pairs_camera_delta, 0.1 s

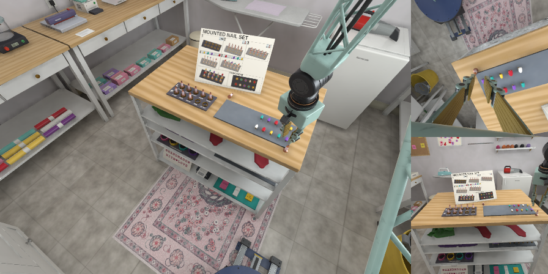R 363 -6 842, 19 48 86, -51 -70 51, 30. Camera 778, 0 -60 -80

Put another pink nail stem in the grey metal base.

position x=+14 y=+13 z=+2 rotation rx=-0.4 ry=+1.5 rz=+0.3
